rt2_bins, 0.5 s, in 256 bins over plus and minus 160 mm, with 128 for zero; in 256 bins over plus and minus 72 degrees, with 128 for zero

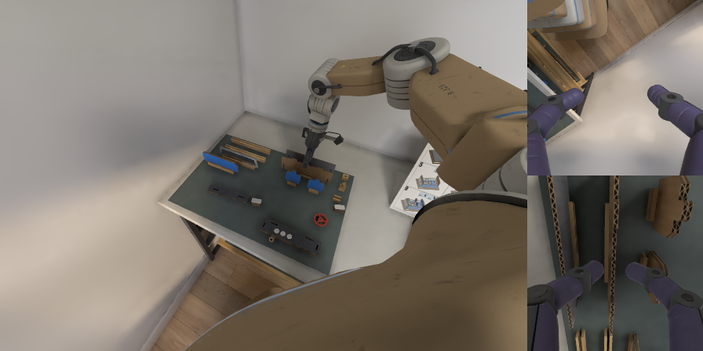R 430 -443 87, -4 7 -100, -54 83 8, 20, tips 0 -19 146, 0 18 147. L 179 297 503, 0 1 -100, 4 100 1, 60, tips 0 39 146, 0 -38 146. Base. Head -31 52. Camera 80 -40 651, 53 -32 -78, -52 -85 0

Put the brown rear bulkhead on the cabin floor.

0 129 128 115 127 128 128 215 128 128 128 128 128 128 128 128 128 128 128 128 133 128 128 128 128 128 128 128 128 128 128 128
